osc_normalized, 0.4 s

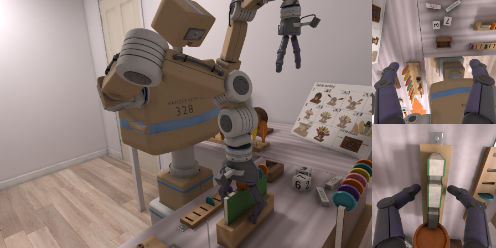R 420 -200 54, 1 0 -100, -100 0 -1, 49, tips 0 -33 146, 0 33 147. L 370 174 383, 0 0 -100, 0 -100 0, 126, tips 0 75 146, 0 -74 147. Base. Camera 718 -642 424, -71 66 -25, 70 71 -8

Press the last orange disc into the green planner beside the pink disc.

[0.012, 0.018, 0.397, 0.000, 0.000, 0.000, 0.21, 0.000, 0.000, 0.000, 0.000, 0.000, 0.000, 0.006, -0.009, 0.001, 0.000, 0.000, 0.000, -1.00, 0.000, 0.000, 0.000, 0.000, 0.000, 0.000, 0.000, 0.000, 0.000]
